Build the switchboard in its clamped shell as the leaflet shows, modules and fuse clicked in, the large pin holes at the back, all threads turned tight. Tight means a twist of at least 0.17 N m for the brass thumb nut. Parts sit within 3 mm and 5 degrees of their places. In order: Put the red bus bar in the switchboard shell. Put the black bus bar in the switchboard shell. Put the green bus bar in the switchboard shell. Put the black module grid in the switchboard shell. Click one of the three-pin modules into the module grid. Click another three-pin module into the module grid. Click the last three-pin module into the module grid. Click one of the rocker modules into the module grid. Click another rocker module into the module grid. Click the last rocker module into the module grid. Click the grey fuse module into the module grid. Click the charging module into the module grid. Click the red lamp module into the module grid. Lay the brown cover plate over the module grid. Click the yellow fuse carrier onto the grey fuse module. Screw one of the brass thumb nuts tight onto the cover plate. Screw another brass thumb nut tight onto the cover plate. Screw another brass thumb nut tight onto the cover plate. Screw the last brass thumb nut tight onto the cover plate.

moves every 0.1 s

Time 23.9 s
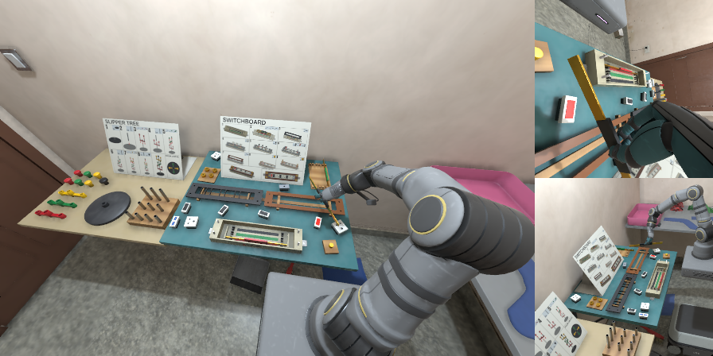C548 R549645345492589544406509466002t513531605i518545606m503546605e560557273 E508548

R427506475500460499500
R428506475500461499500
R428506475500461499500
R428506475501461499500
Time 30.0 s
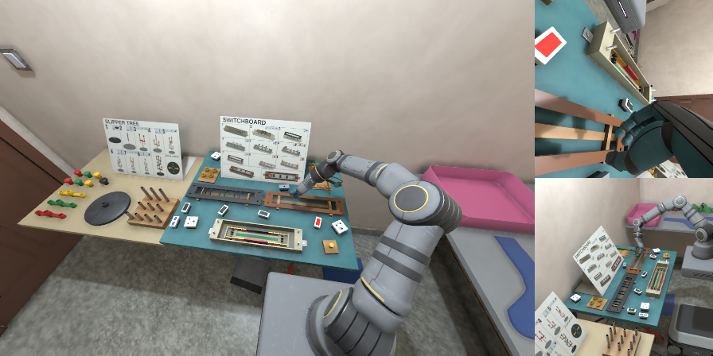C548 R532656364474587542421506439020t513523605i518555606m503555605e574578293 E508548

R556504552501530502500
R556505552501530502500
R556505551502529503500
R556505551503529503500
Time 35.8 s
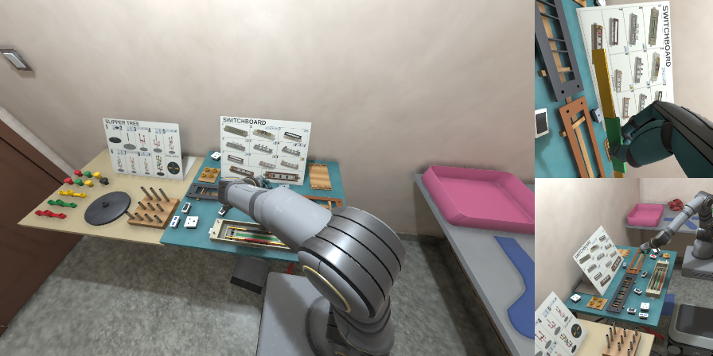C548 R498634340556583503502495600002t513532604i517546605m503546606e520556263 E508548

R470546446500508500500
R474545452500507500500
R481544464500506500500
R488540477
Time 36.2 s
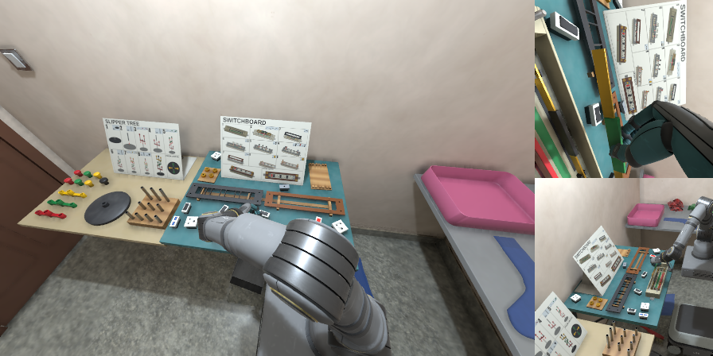C548 R488650323556583498511495599002t513532604i517546605m503546606e510560261 E508548

R494535489
R498530495
R500526499
R501520500
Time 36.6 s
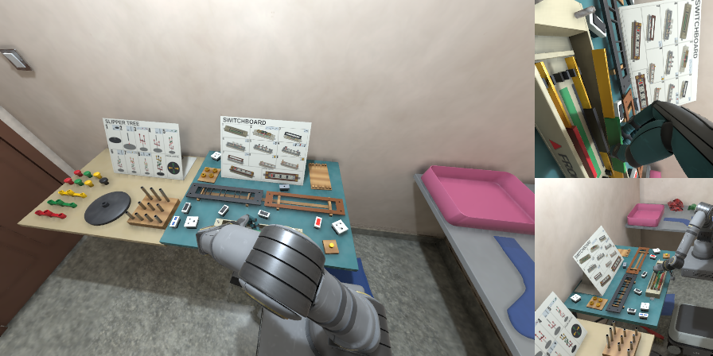C548 R487661320556583497512495599002t513532604i517546605m503546606e503565262 E508548

R501512501
hold
hold
Rt501512496i500491497m500495497
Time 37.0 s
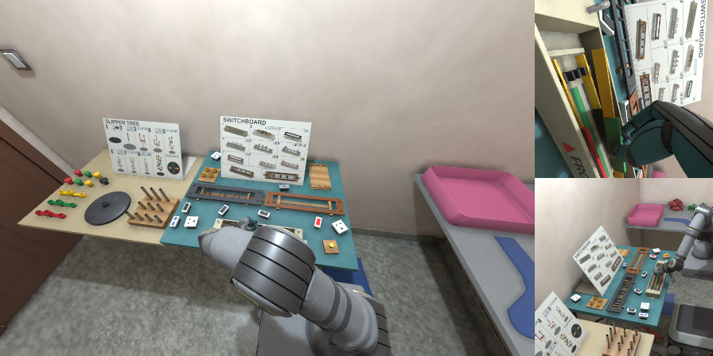C548 R487665320556583497512495599002t513532604i517546605m503546606e501567263 E508548

hold
R501500500500500499500
R501504501501498496500
R500510501501496492500
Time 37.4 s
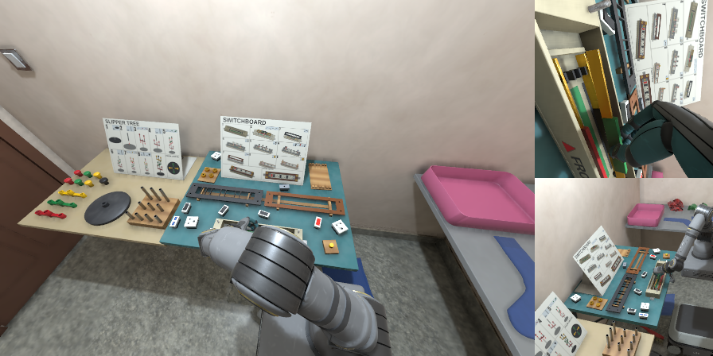C548 R487665320557582498512495599002t513532605i518546606m503546605e501567263 E508548

R500513502501496492500
R501513501
R501509501
R501504500500499499500
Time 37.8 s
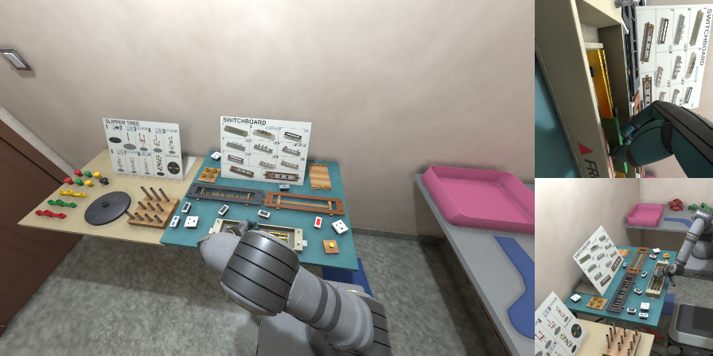C548 R487669321563578501508493599002t513532605i518546606m503546605e497571263 E508548

R501501500
hold
hold
hold
R501499501500500503500
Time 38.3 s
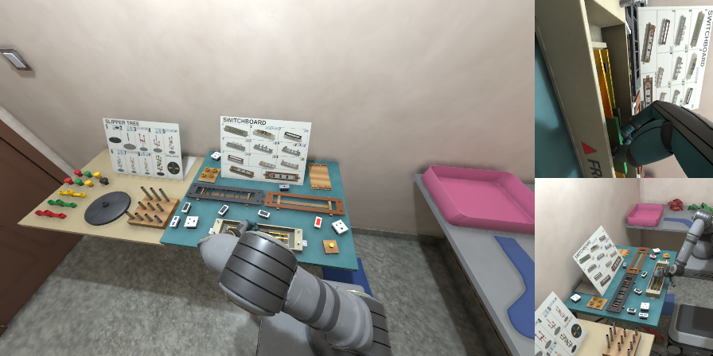C548 R487670320563577501507493599002t513532605i518546606m503546605e496572263 E508548

R502499501499500505500m500497498
R502499501499500505500
hold
hold
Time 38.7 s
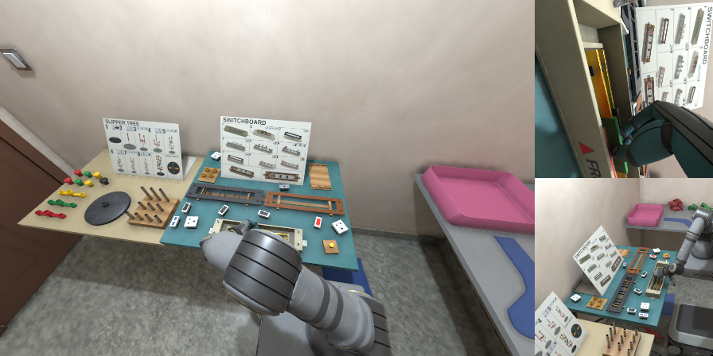C548 R487670321560580500507494600002t513532605i518546606m503546605e498570263 E508548

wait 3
R501499501
hold
hold
R501500501t501506498i500495498m500498499
Rt501500500i500499500m500499500
Rt500499500i500501500m500501500
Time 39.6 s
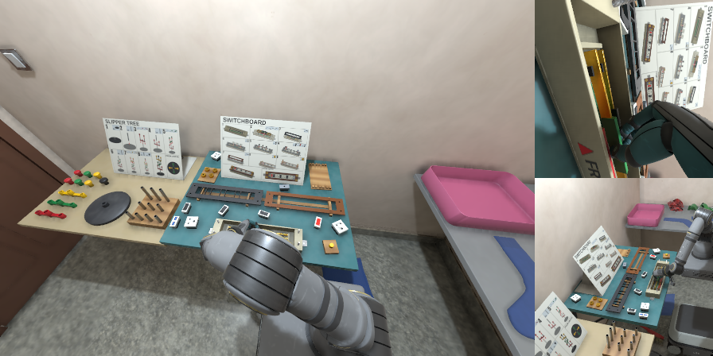C548 R487670321559580500507494600003t513531605i518546606m503546605e498570264 E508548

Rt500499500i500502500m500502500
Rt499498500i500502500m500503500
Rt500497500i500503500m500503500
Ri500503500m500501500
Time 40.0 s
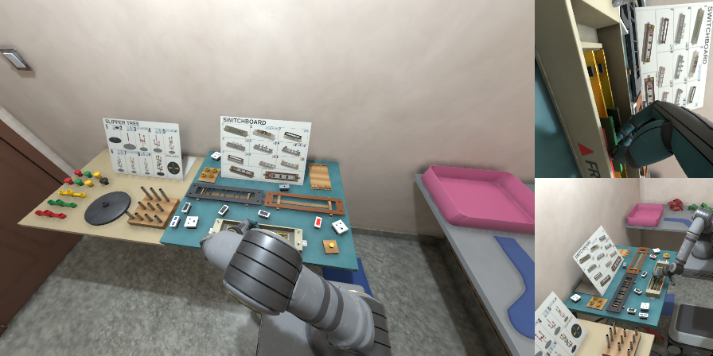C548 R487670321559580500507494600007t513529605i518548606m503549605e498570264 E508548

Rt500497500i500504500
hold
Ri500504500
hold
Rt500497500i500505501
hold
Rt500496500
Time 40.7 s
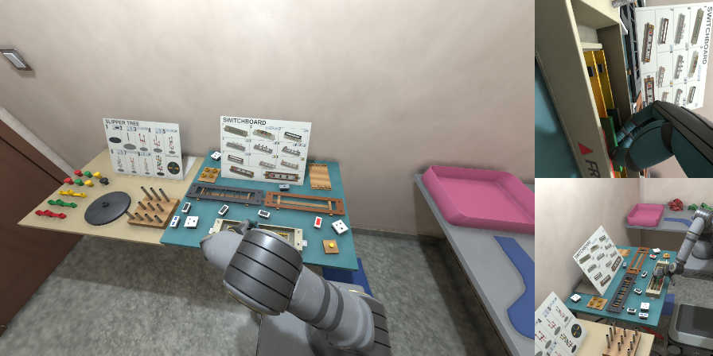C548 R487669321559580500507494600008t513529604i517549605m503549605e498570264 E508548

R501495501i500505502
R501487501
R501478501t500496501i500505501
R502473501t500498501
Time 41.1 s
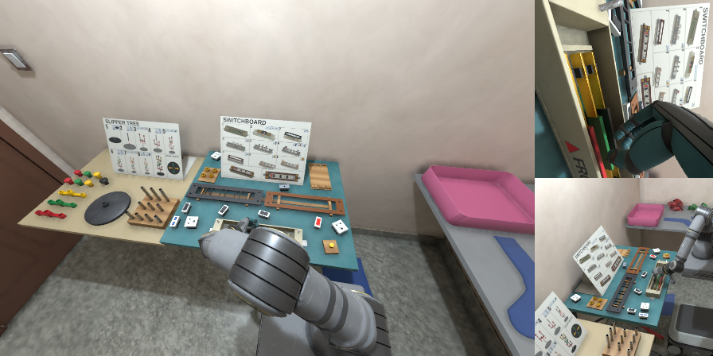C548 R487665321559581500507494600014t513525604i517554606m503549605e500568263 E508548

R503469502t500501500i500499499m500501500
R505466504500499500500t500503500i500497499
R511466511500497501500
R520469521500494502500i500498500m501501501
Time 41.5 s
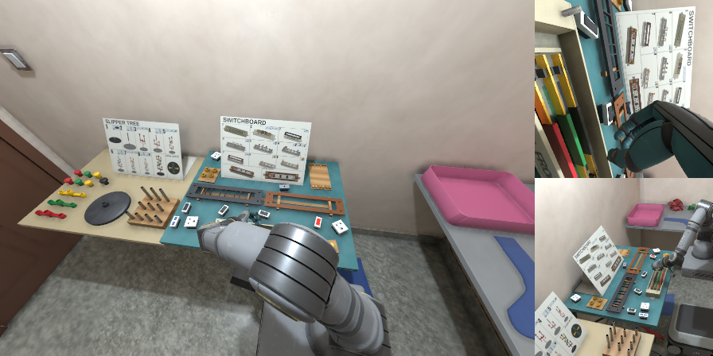C548 R489654323559581502505494600011t513527605i517552605m503550605e507562262 E508548

R528474530500492503500
R533478536500491504500i500499500
R530482533500492504500
R524486526500493503500
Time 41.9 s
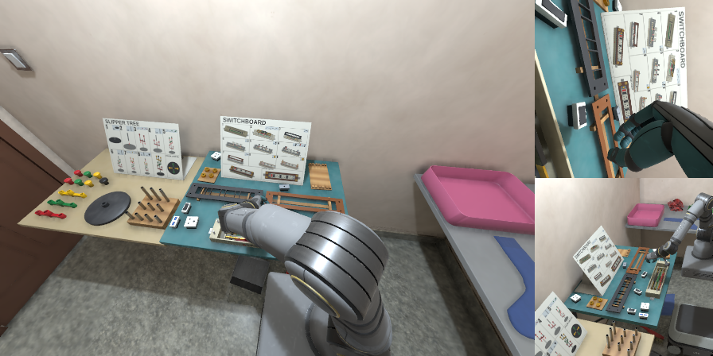C548 R499647334555584507496494600011t513528605i517551605m504551606e517557262 E508548

R516491517
R509495509
hold
hold
hold
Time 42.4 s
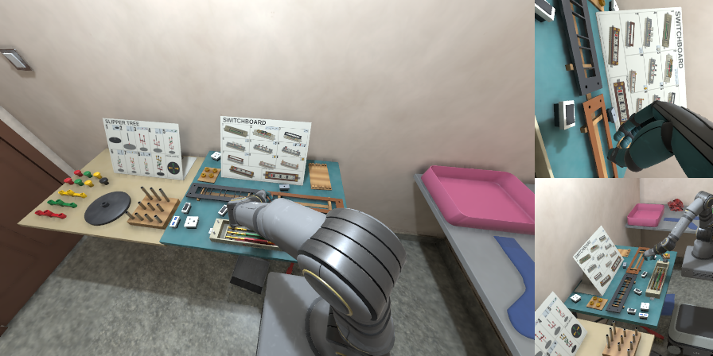C548 R501645337554584509493494600011t513528605i517551605m504551606e521555262 E508548

B500502500
B500507500
B500515500
B500523500
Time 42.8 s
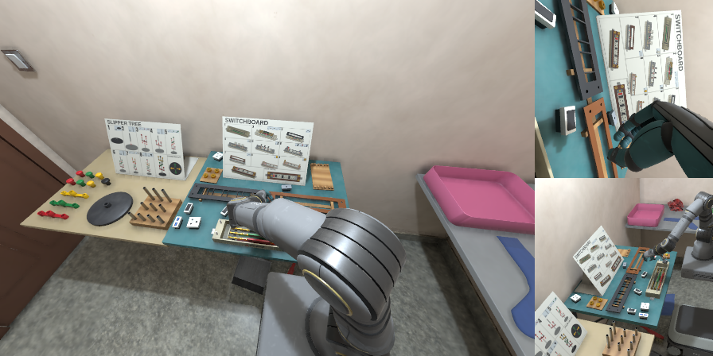C548 R501645337554584509493494600011t513528605i517551605m504551606e522555262 E508548

B500531500
B500538500
B500544500
B500550500
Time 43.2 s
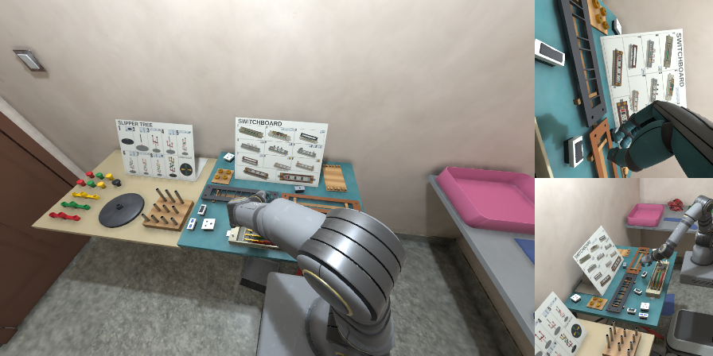C548 R501645337554584509493494600011t513528605i517551605m504551606e523555262 E508548

B500556500
B499562500
B499566500
B500569500
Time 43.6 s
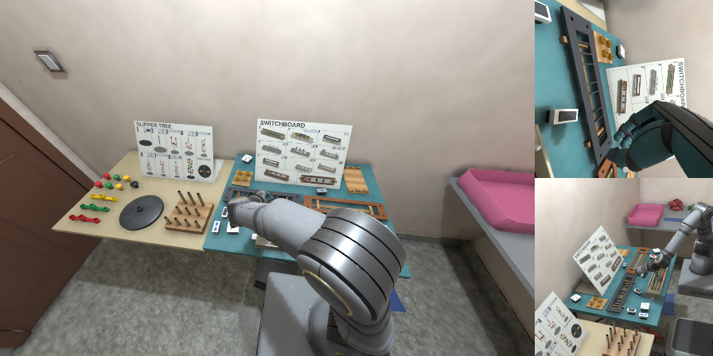C548 R501645338554584509493494600011t513528605i517551605m504551606e525555262 E508548

B500570500
B500572500
B500573499
B500573499
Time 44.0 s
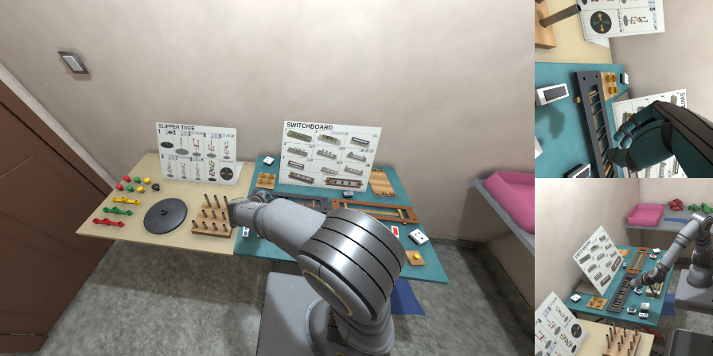C548 R501645337554584509493494600011t513528605i517551605m504551606e525555262 E508548

B499571500
B499569500
B500566500
B500562500
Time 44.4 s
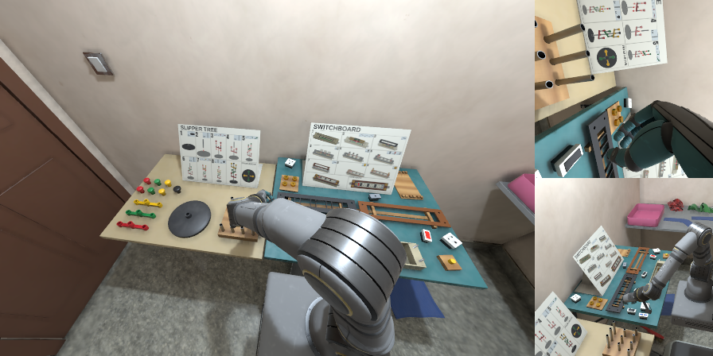C548 R502645337554584509493494600011t513528605i517551605m504551606e525555262 E508548

B500557500
B500551500
B500545500
B500539500
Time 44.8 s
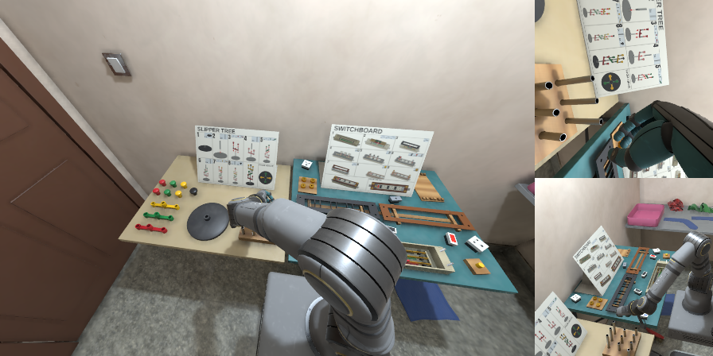C548 R502645337554584509493494600011t513528605i517551605m504551606e523555262 E508548

B500532500
B500525500
B500517500
B500508500
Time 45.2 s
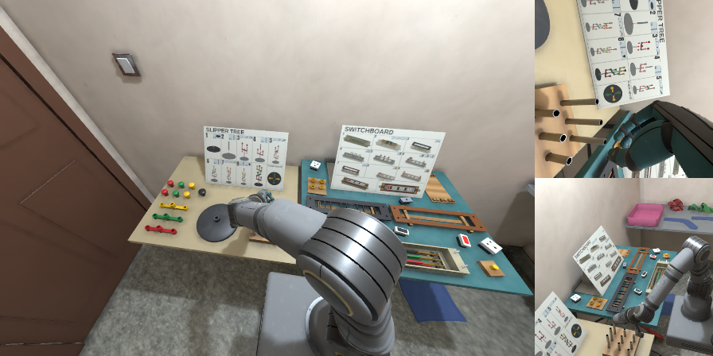C548 R502645337554584509493494600011t513528605i517551605m504551606e522555262 E508548

hold
hold
hold
hold
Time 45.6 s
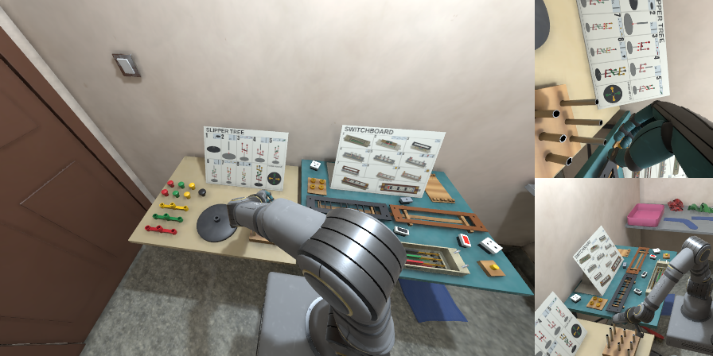C548 R501645337554584509493494600011t513528605i517551605m504551606e521555262 E508548

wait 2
E497499
E480496
E454490
E433485
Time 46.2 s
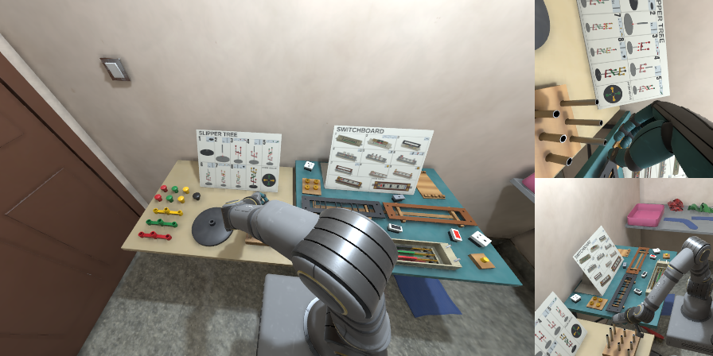C547 R494645337553584512486494599011t513528605i517551605m504551606e518556264 E504547

E432485
E452489
hold
hold
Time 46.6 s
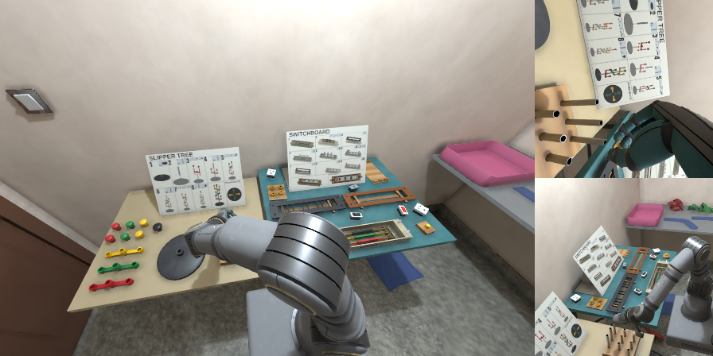C544 R468647333549584524464494593011t513528605i517551605m504551606e509557267 E491544

hold
hold
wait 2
R503496514499500502500t500498500i500503500m500502500
R505493529498500504500t500492500i500508500m500508500
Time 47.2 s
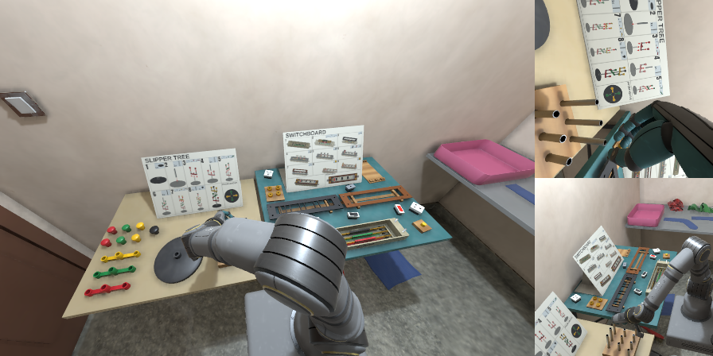C544 R467647333548584525463494593011t513528605i517551605m504551606e509557267 E490544

R509488548497499507500t500487500i500513500m500513500
R513486561495498509500t500487500i500513500m500513500
R520485569494495511500
R526487571493492512500
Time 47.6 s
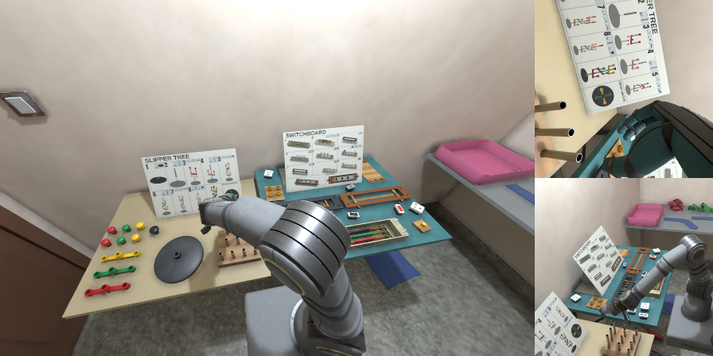C544 R470643351540589520461496592038t513515605i517565605m504565606e510557272 E490544

R531491563494488512500
R534495553494485511500
R536498543495483510500
R536501533495482509500
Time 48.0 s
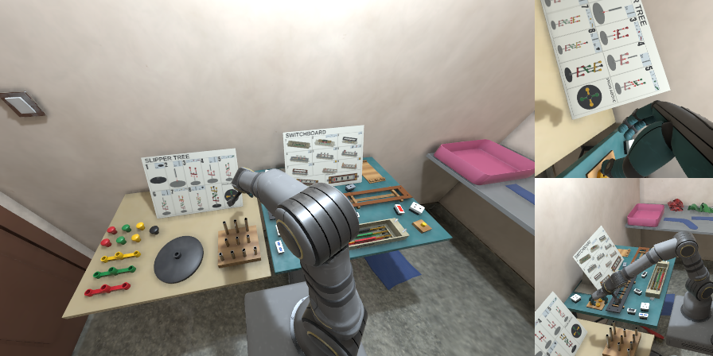C544 R480641370526595517448499585041t512513605i517566605m504566606e516557281 E490544

R536504524496482507500e536501523
R536505517496482506500e537503521
R535507514496481505500e536505520
R542511509494476505500e542508522
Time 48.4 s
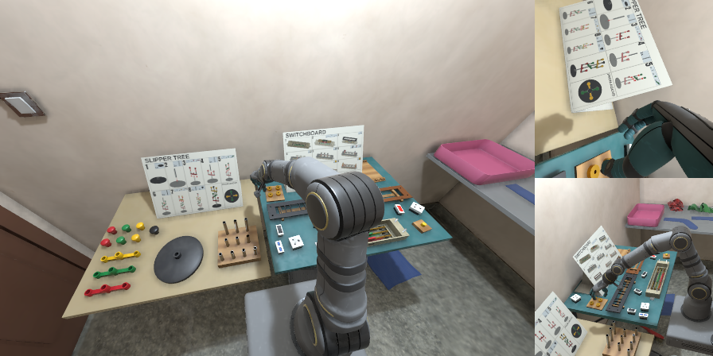C544 R492643377516597516431499573041t512513605i517566605m504566606e528558288 E490544

R551516504493470506500e548513524
R561520499493464506500
R567524495493460506500
R571527491492458504500
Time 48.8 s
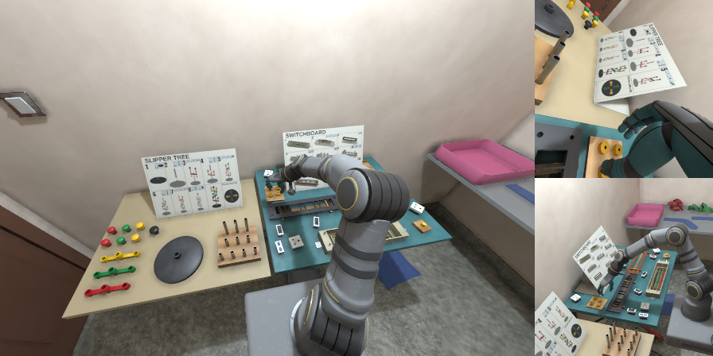C544 R510650377505599512409499542041t512513605i517566605m504566606e544564297 E490544

R571529489491457502500
R567529489491460500500
R558527490492465499500
R545526491494474499500
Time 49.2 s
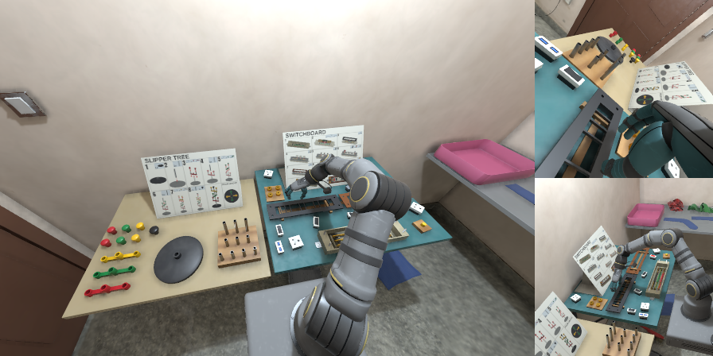C544 R532659374499600504400499496041t512513605i517566605m504566606e556576307 E490544

R528525494496483498500
R514521497
R505513499
R502506499499499499500
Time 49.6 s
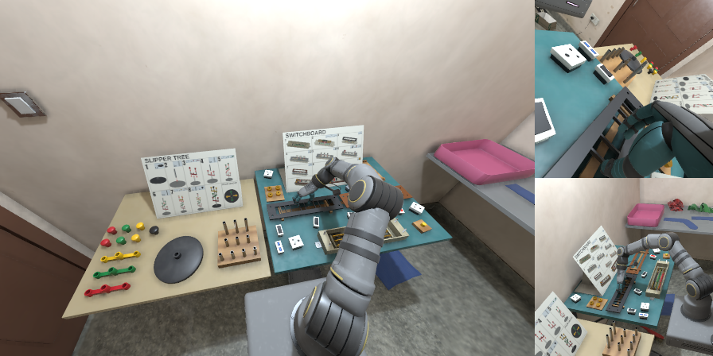C544 R539666372500600500402500482041t512513605i517566605m504566606e559583311 E490544

hold
hold
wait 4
R499500500
hold
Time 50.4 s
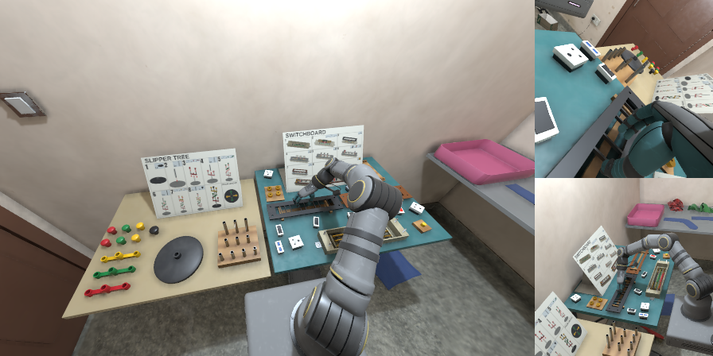C544 R539667372500600500402500481041t512513605i517566605m504566606e558584311 E490544

hold
hold
R500506500i500499500m500499500
R500513500
R500517500
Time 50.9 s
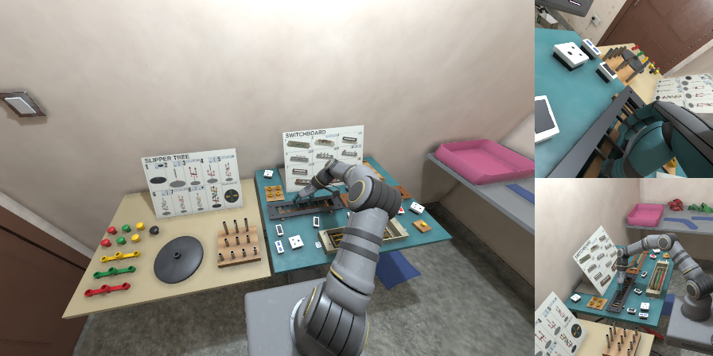C544 R539668372500600500402500481040t512513605i517566605m504565606e559584312 E490544

R500515500501500501500t500504500i500497500m500497500
R500509500t500509500i500492500m500491500
Rt500512500i500488500m500487500
Rt500512500i500488500
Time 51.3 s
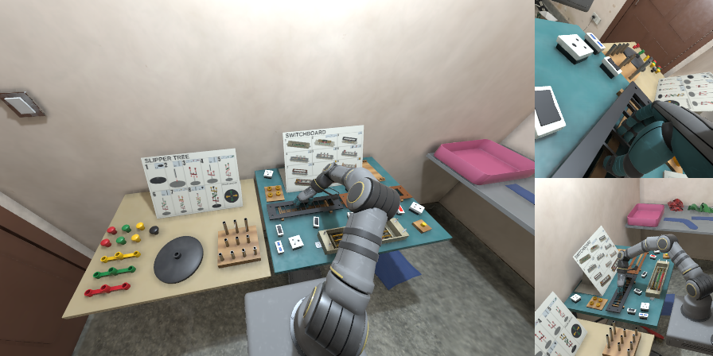C544 R539672372499600500402499481027t512520605i517559606m504558606e559586313 E490544

Rt501506499i500496499m500498499
Rt502516495i500492497m500496497
Rt503526490i500486495m500493496
Rt503526490i500485494m500491496
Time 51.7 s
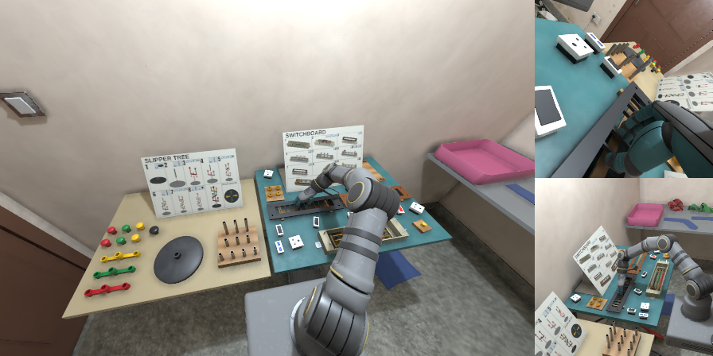C544 R539672372499600501402499481022t513523604i518557605m503557605e559586313 E490544

R500498500t502526490i499482494m500489496
R500487500
R500475500
R501464500
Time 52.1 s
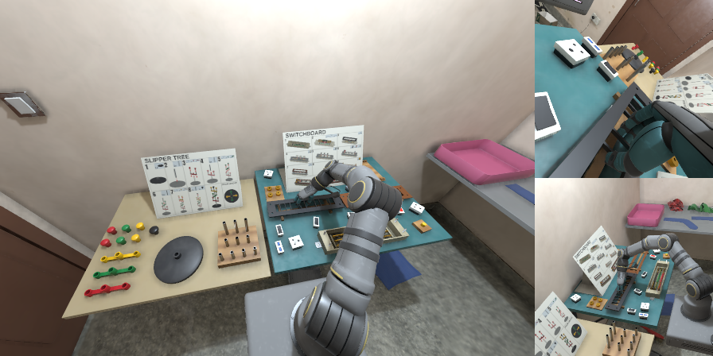C544 R539667372499600501402499481022t513523604i517556605m503556605e559585312 E490544

R502460499
R507460495
R515465490
R528476480
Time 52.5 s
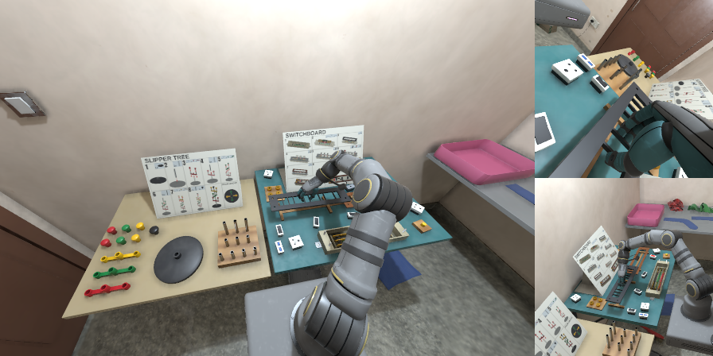C544 R542655370499600501402500481022t513523604i517556605m503556605e558578307 E490544

R541487472499500500500
R552494464
R559497459
R562499457
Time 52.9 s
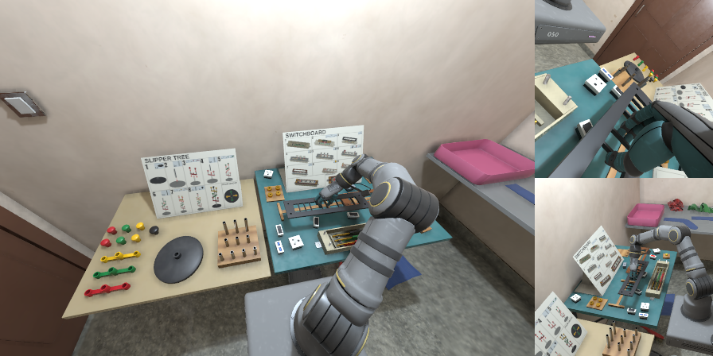C544 R560652358499600501402499481022t513523604i517556605m503556605e563574300 E490544

R564500456
R564500456
R563500457
R557503460
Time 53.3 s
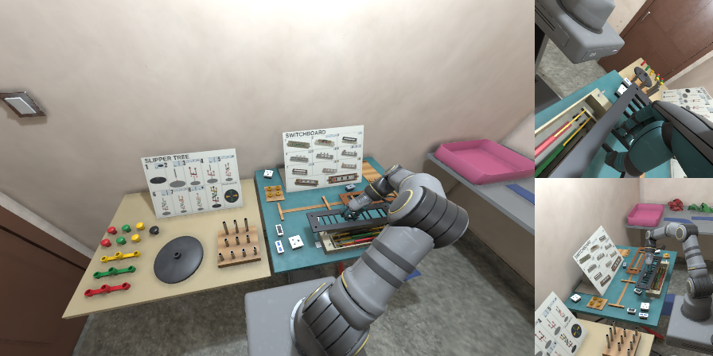C544 R581653344499600501402499481022t513523604i517556605m503556605e569573292 E490544

R548507466
R532512477
R517516488
R506513496
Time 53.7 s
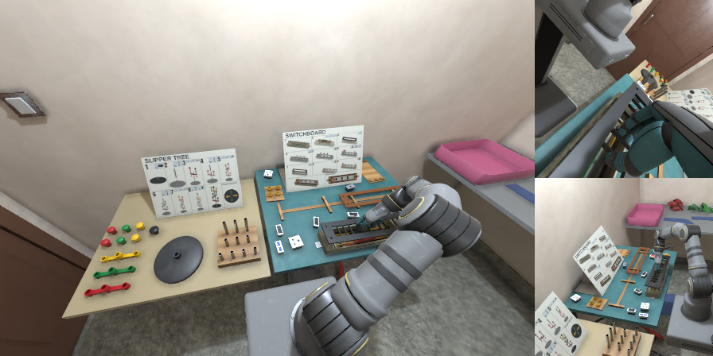C544 R592657336499600500402499481021t513523604i517556605m503556605e573575290 E490544

hold
R500501500500500499500
R500499501
hold
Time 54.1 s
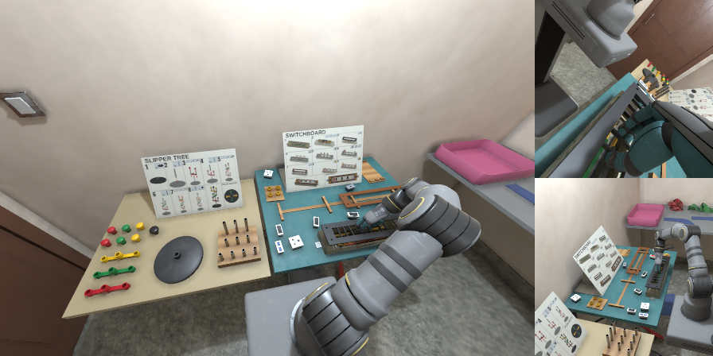C544 R592658336500600500402500481021t513523604i517556605m503556605e574576290 E490544

hold
R499504501499499500500t501526490
R499507501499497499500
R499507501
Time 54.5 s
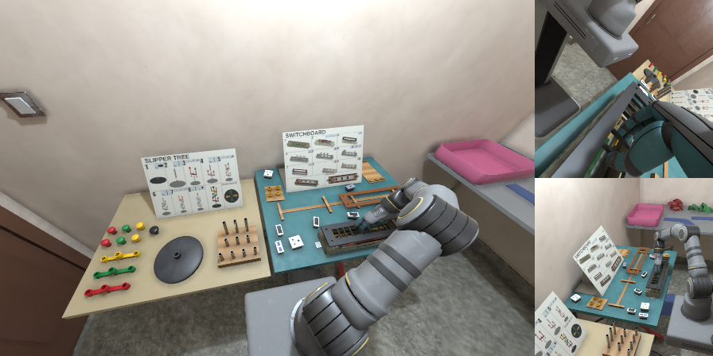C544 R592659336500600499402500480021t512523604i517556605m503556605e574576291 E490544

hold
hold
hold
R500500500500501500500
R500499500500503501500
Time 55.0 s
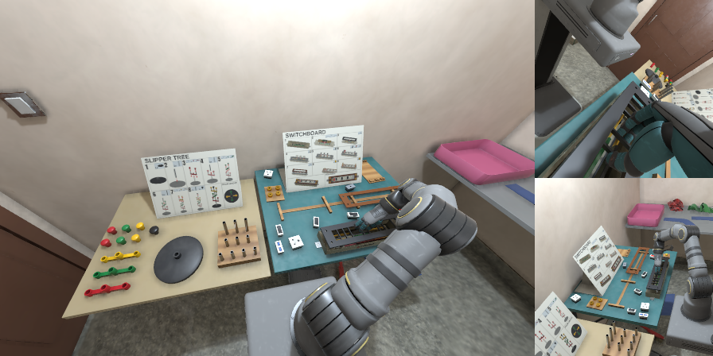C544 R592660336501600499402501479021t512523604i517556605m503556605e574577291 E490544

hold
hold
hold
R500504500501500500500
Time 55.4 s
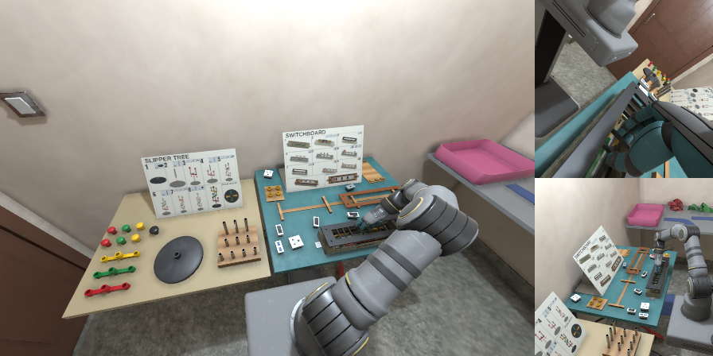C544 R592660336500600499402500481021t512523604i517556605m503556605e574577291 E490544

R500507500
R500507500
hold
hold
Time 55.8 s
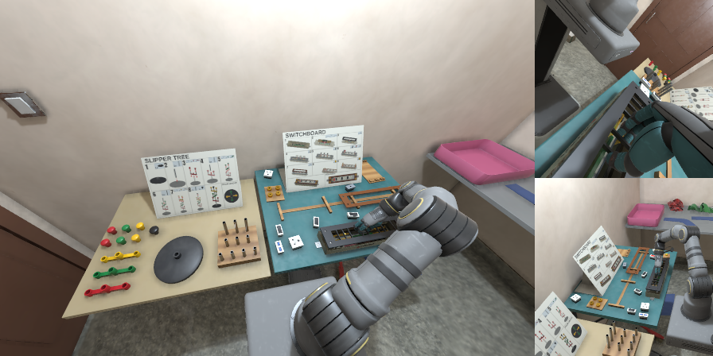C544 R592662336500600500402500481021t512523604i517556605m503556605e575577291 E490544

hold
R500504500
R500509500
R500513500
R500513501
